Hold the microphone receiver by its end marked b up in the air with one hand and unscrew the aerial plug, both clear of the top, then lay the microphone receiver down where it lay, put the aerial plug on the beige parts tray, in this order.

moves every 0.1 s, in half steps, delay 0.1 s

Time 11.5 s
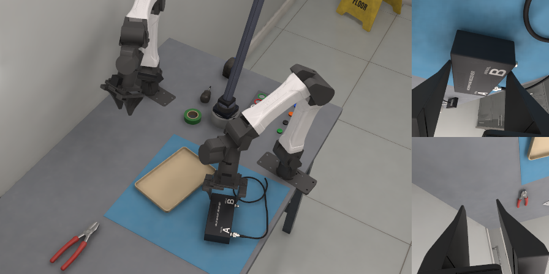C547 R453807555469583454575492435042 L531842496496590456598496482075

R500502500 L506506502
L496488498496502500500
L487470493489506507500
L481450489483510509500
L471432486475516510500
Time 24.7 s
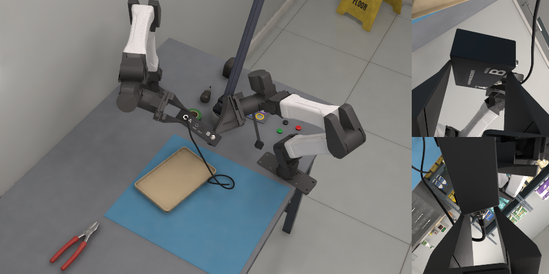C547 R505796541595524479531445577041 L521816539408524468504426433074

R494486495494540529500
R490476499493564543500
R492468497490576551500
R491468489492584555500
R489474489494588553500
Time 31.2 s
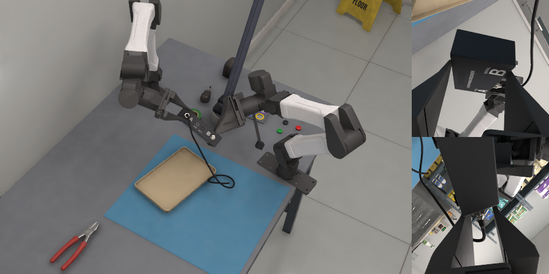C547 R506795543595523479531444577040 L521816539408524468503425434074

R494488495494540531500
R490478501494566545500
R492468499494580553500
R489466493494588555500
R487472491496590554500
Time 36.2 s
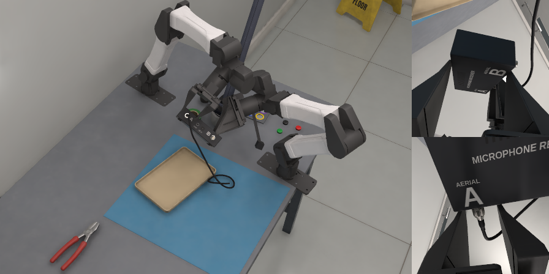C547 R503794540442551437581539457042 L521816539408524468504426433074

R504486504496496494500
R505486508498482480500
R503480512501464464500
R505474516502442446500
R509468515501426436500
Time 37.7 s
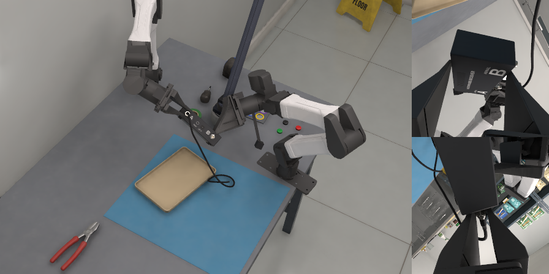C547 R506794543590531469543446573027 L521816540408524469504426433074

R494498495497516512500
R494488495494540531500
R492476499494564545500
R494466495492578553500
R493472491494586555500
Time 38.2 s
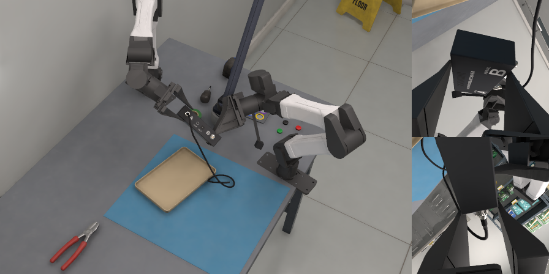C547 R505792541578542453563457565042 L521816540408524469504426433074

R491486491496588554500
R491496491499586556500
R495500492499586560500
R501504490497584562500
R505510494495578563500
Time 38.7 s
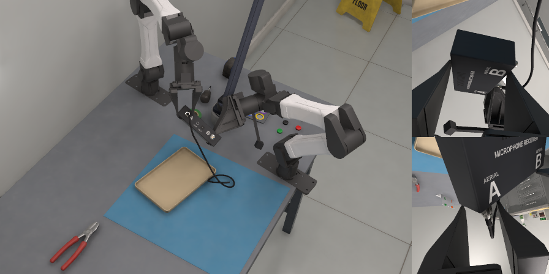C547 R503791540510563423599496509042 L521816540408524469504426432074

R506508498496562554500
R506506498495544543500
R504500498496524524500
R505500494
R505498494
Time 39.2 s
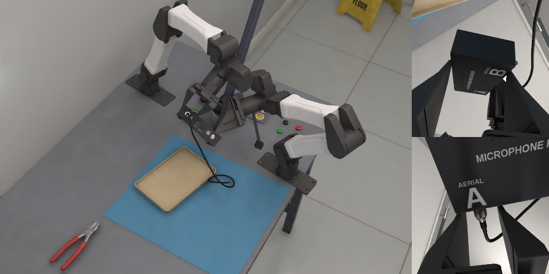C547 R503794539442551437581539457042 L521816540408524469504426432074

hold
R505500492496500498467
R504494498
R502488504496496496500
R504486506498484480500
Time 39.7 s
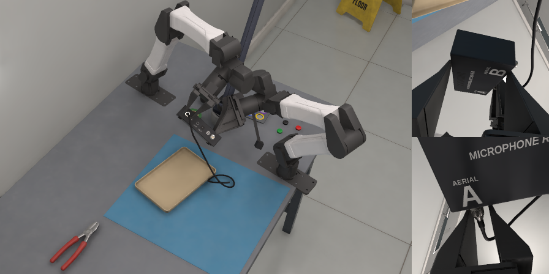C547 R502793539441550437581540456014 L521816539408524468504426433074

R505482508501466466500
R511476509502444448500
R511472511501430438500
R513470513497422434500
R513472513495420434500
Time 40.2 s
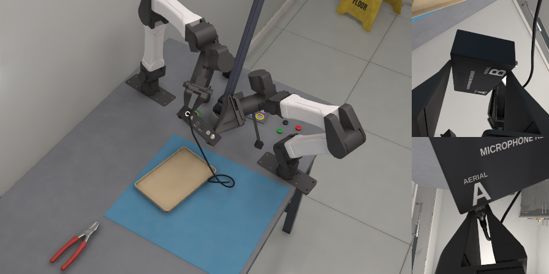C547 R503792539479563425598515485014 L521816540408523469505427432074

R511476513495420434500
R511480517495418436500
R514494519499418436500
R514506519503422438500
R513508517506434445500
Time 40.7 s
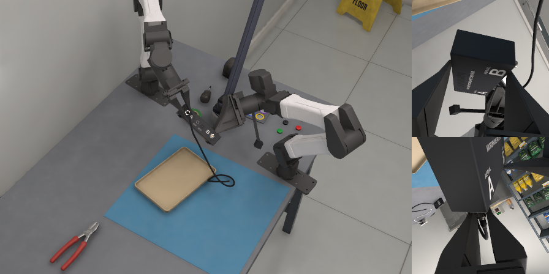C547 R505791539553554435585469544014 L521815540408523469505427432074

R509508515505448457528
R505506510502470476500
R500506504501488492500
R496496502501512512500
R495488506502532528500
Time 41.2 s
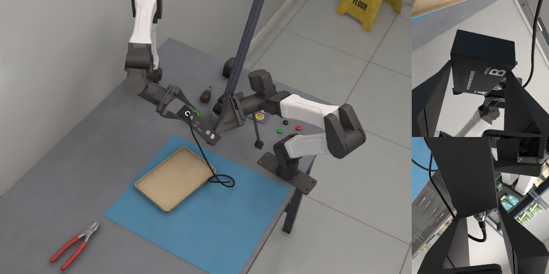C547 R507793541589530465546447571042 L521816540408524469504426432074

R492472501495554541500
R492466495492568549500
R491480491496574552500
R489494489500574554500
R489496491501574556500
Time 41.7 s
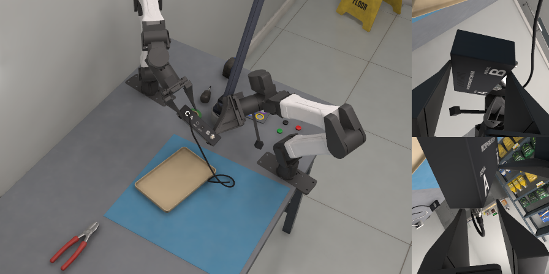C547 R505791540551555434586470541042 L521816540408524469504427432074

R494492495497574556500
R498496498497572556500
R500500500496568554500
R502502500496554546500
R502502498495538537500
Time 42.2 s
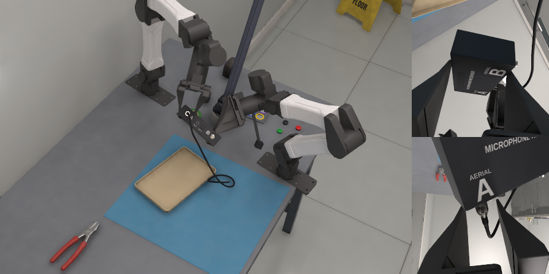C547 R503792540474563427597518481042 L521816540408524469504427432074

R504500498496520522500
hold
hold
hold
R504502498500500502467
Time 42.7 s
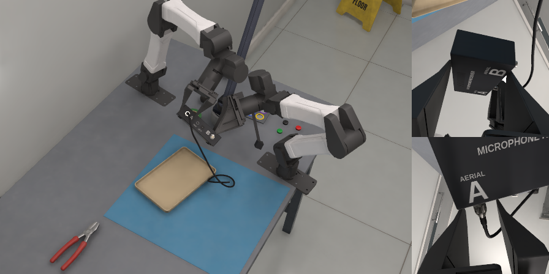C547 R503792540452555432588533464042 L521816540408524469504427432074

R506502502500498498500
R504492504499484484500
R501482508499466466500
R505476512500444448500
R509472511499430438500
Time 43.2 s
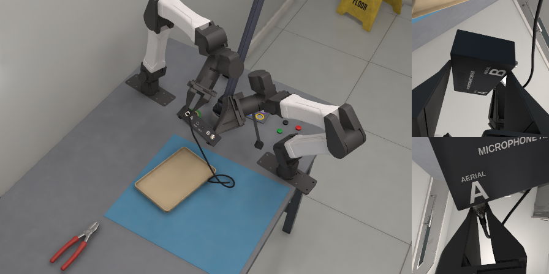C547 R503792540463559428593525473014 L521816540408524469504426432074

R509472511497424436490
R509476513495422436500
R511490511497422436500
R511504511501422436500
R511508513503422436500
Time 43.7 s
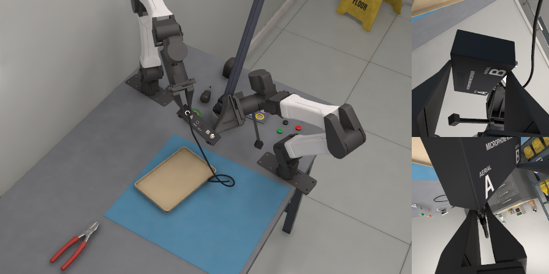C547 R504791540541559430591476533013 L521816540408524469504426433074

R513508517505424435500
R511504515504436446500
R509498511503452458528
R504496506502472474500
R500498502501488490500
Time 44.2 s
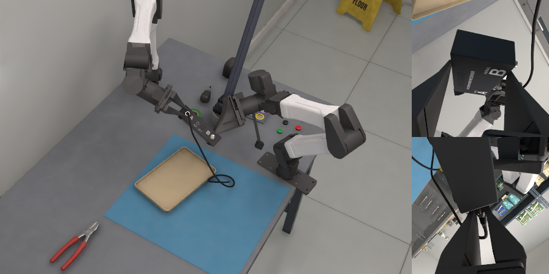C547 R506793542590528468543444571018 L521816540408524469503426433074

R496496500499512512500
R496490500498534530500
R492480501500558546500
R492474499498570552500
R488480497498578554500
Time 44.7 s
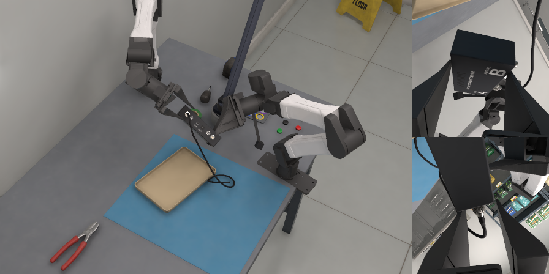C547 R505791541579539454561453564041 L521816539408524469503426433074

R488486495501580556500
R492492495501580558500
R496498494501578558500
R500506494499576560500
R502508498497570562500
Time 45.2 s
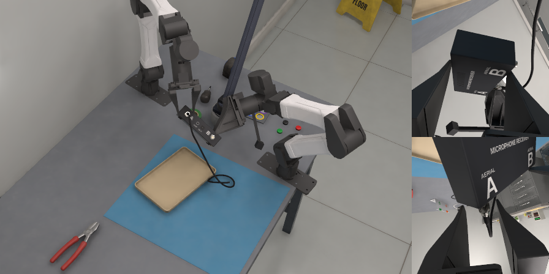C547 R503791540508565425600495507041 L521816539408524469503426433074

R504506502496556552500
R504502502495540541500
R504500498496524522500
L495464490
hold
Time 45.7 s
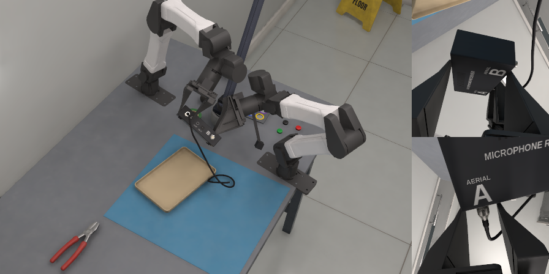C547 R503793541452557433588533465041 L521816539408524469503426433074

hold
R508500495498500500467
R508500497500498498500
R502492502499484484500
R499482508499466468500
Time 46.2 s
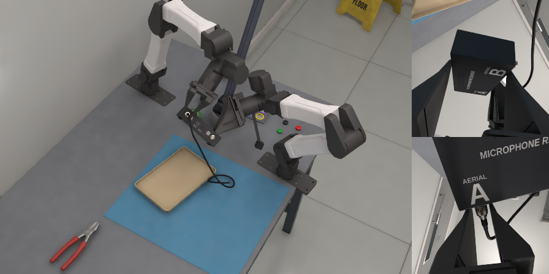C547 R503793541452557433588533465014 L521816539408524468504426433074

R503478512500444450500
R505474514499432442500
R505474514497424438500
R507478513495422436500
R509492511499422436500
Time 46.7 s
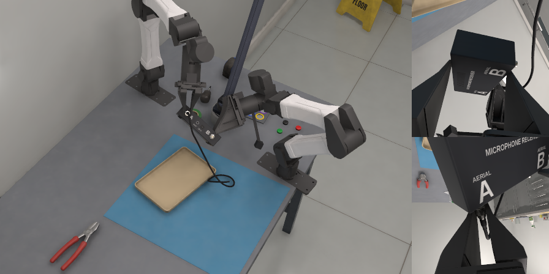C547 R503791540507565425600498507014 L521816540408524469504426432074

R509506509503422438500
R511512513503422438500
R511514517503424438500
R509510515504436448500
R509508513505450459528
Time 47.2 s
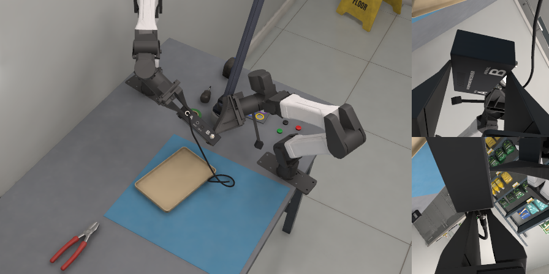C547 R505793541573545449568457560014 L521816540408524469504426433074

R504504506502470476500
R498504500501488492500
R496496498497514512500
R496490500496536528500
R492478499496558545500
